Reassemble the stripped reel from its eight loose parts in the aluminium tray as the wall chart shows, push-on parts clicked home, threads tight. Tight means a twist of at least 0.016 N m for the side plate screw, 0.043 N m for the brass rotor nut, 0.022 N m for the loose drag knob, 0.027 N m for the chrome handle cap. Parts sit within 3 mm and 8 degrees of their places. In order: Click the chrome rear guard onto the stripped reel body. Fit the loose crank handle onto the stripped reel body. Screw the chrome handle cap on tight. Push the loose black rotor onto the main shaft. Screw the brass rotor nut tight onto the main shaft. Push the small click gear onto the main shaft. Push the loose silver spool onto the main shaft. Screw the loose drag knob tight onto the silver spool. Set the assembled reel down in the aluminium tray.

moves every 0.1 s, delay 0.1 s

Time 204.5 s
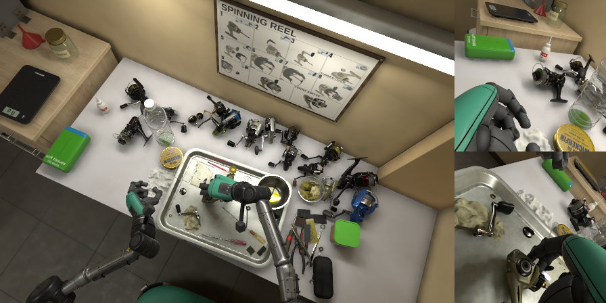C569 R496749306488599512406485529078t515497625i524594625m506587625r490541560l478540554e542692217 L444728308535561571590500456009t517470606i518436608m507457574r490460566l478461560e380729227

Rt502527500m500490499
hold
Rt502529500i498481500m500489499r500501499
Rt502530500
Rt502532500i498480500m500488499l500500499
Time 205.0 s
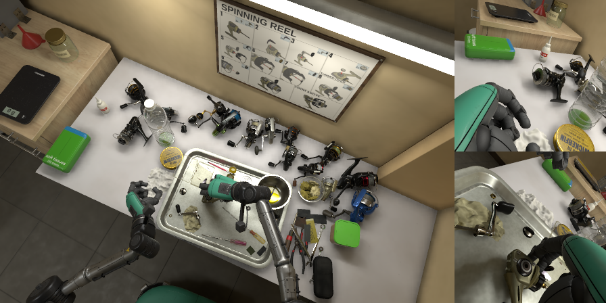C569 R497749306488599512406485529077t515497625i524594625m506586625r490542558l478541553e542692217 L444728308535561571590500456009t517470606i518436608m507457574r490460566l478461560e380729227

hold
R500499500t502534499i498479500m500487498r499501499
R501494500
R502488500t502536499i498478500r500501499l500501499
R502483500
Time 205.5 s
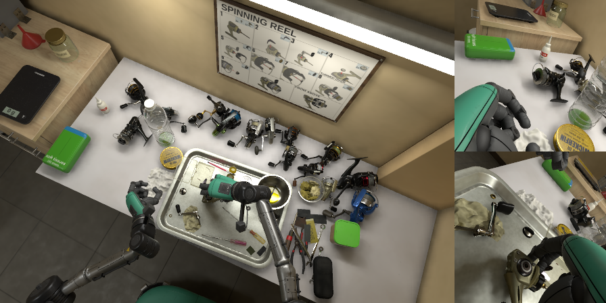C569 R497748306489599512405486529077t515498625i524594625m506586625r490543557l478541552e543691217 L444729309535561571590500456009t517470606i518436608m507457574r490460566l478461560e380729227

R502482499
R502482499
R502483499
R502489499
R501495499
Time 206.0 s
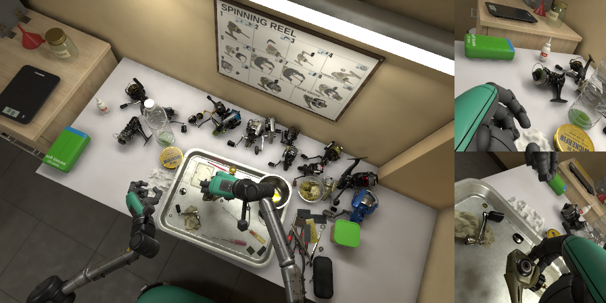C569 R498740306489599512405486529077t515498625i524594625m506586625r490543557l478542551e545689216 L444728309535561571590500456009t517470606i518436608m507457574r490460566l478461560e380729227

hold
hold
R506491499
R511483497500501500500
R517480498498507499500
R518484498496512498500
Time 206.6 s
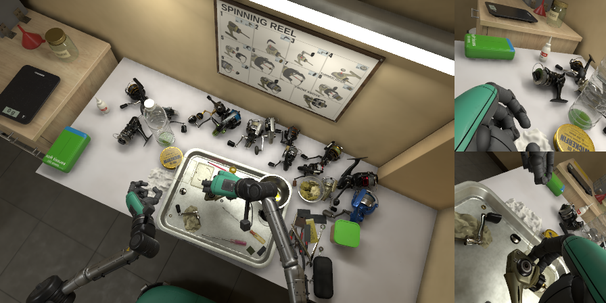C569 R501736305489599512406486530077t515498625i524594625m506586625r490543557l478542551e549687214 L444728309535561571590500456009t517470606i518436608m507457574r490460566l478461560e380729227

R520487500495515497500
R522489501495515497500e513486494 L502501500
R523490501495515497500 L514504500
R523490501495515497500 L527508499
R523489501495515497500 L534510499
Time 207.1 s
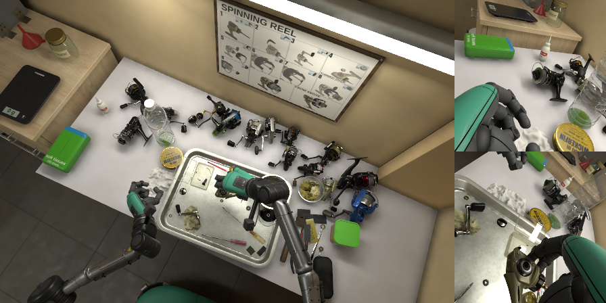C569 R512730305497600505416494554077t515498625i524594625m506586625r490543557l478542551e555681211 L447730309535561571590500456009t517470606i518436608m507457574r490460566l478461560e384730228

R521489501495515497500 L535511499
R513493500497510498500 L535511499e529502506
L535512498e528501506
R500499500 L535511498
L534511499
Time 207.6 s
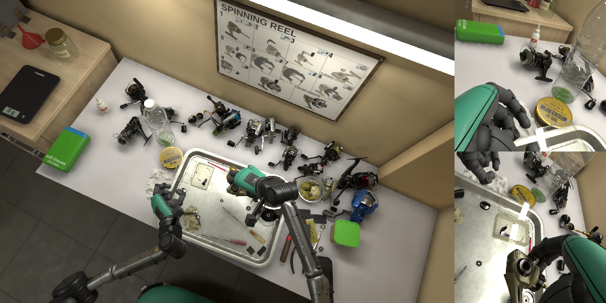C569 R519727306500600500426500568077t515498625i524594625m506586625r490543557l478542551e557678210 L464736308534561571590500457009t517470606i518436608m507457574r490460566l478461560e399732230

L532510500
L528511500
L521511502
L514511504
L508510505
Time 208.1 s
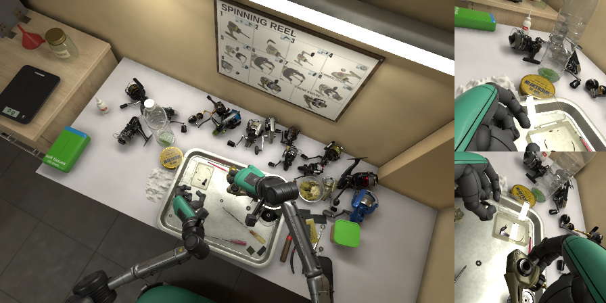C569 R519727306500600500426500568077t515498625i524594625m506586625r490543557l478542551e556678210 L478741309534561571590500457009t517470606i518436608m507457574r490460566l478461560e410731230

L505510506
L503510507
L502509507
L502505504
Le499498504
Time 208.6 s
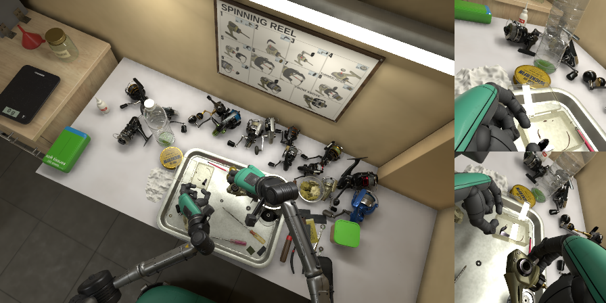C569 R519727306500600500426500567077t515498625i524594625m506586625r490543557l478542551e556678210 L481746312535561571590500456009t517470606i518436608m507457574r490460566l478461560e413731231

Rt501535499r499500499
hold
hold
L501502502
L504505504
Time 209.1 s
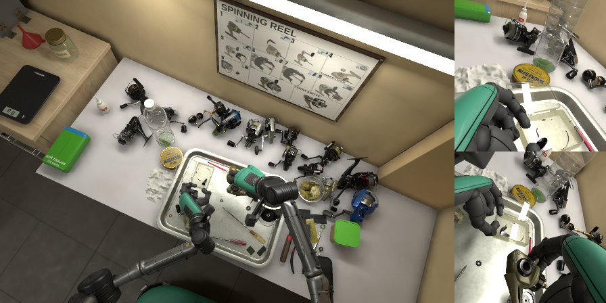C569 R519727306500600500426500567077t514498625i524594625m506586625r489543556l478542551e556678210 L481747312535561571590500456009t517470606i518436608m507457574r490460566l478461560e412731232

L505506506
L506505506
L504505505
L503504504
L502504505
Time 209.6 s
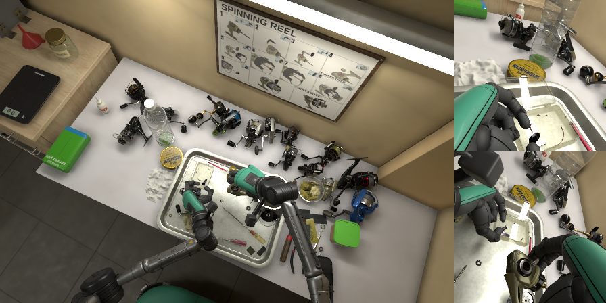C569 R519727306500600500426500567077t514498625i524594625m506586625r489543556l478542551e556678210 L483750315534561571590500457009t517470606i518436608m507457574r490460566l478461560e415730233

L502503505
L502503503
hold
hold
hold
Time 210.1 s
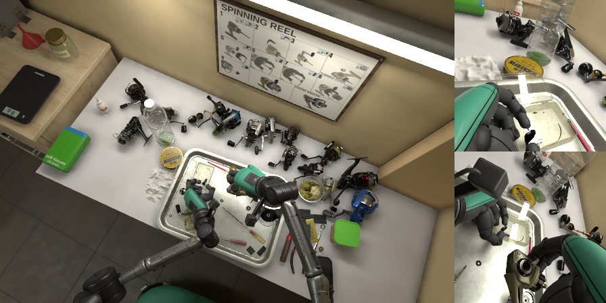C569 R519727306500600500426500567077t514498625i524594625m506586625r489543556l478542551e556678210 L484751317535561571590500456009t517470606i518436608m507457574r490460566l478461560e416729233

Lt500498500
Lt500497499i500503499m500499499r500500499l501499499
Lm500500497r500500497l501500497
Lt500498499m500500497l501500497
Lt500498500i500502500m500500497r500500497l500500497
Lm500500497r500500497l500500497
Rt503535499m501487499 Li500502500m500500497
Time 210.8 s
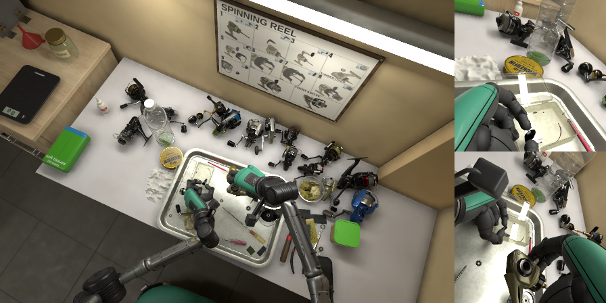C569 R519727306500600500426500567077t514498625i524594625m506586625r489543556l478542551e556678210 L484751317535561571590500456004t517467606i518439607m507457570r490460562l479461556e416729233

Lt500500501i500500501m499500505r500500504l500500504
Lr500499504l500499504
Ll500499503
Lr500500502l500500502
hold
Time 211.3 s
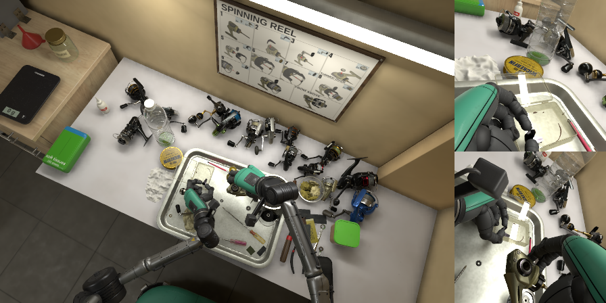C569 R519727306500600500426500567077t515498625i524594625m507586625r489543556l478542551e556678210 L484751317535561571590500456003t517466607i518439608m506457574r490460566l479461560e416729233

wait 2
L500500500t500498500i500503500
Lt500499499i500502499r500500499l500500499
Lt500497498i500503498m500500497r500500497l500500497
Li500503498l501500497
Lm501500497r500500497
Li500501500m501500497r500500497l501500498
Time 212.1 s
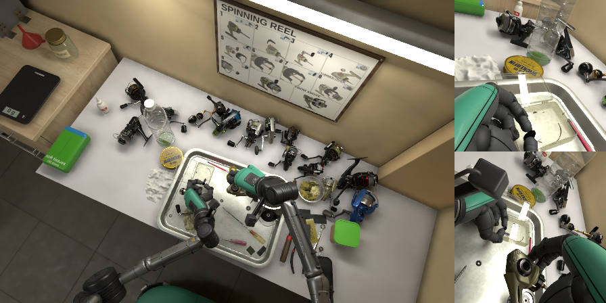C569 R519727306500600500426500567077t515498625i524594625m507586625r489543556l478542551e556678210 L484751317535561571590500456000t517464605i519442607m506457572r490460564l479461557e416729233

Lt501499500m500500497
Lr500499498l500499498
hold
Rt504535499i497477500m500487498 Li500501500m500499499
hold
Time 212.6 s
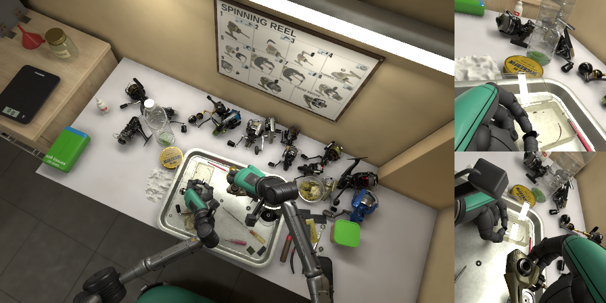C569 R519727306500600500426500567077t515498625i524593625m507586625r489543556l478542551e556678210 L484751317535561571590500456000t518464605i519443607m506457568r491459561l479460555e416729233

Lr499499500
Lt500498500
hold
hold
Rt501535499 L500494500
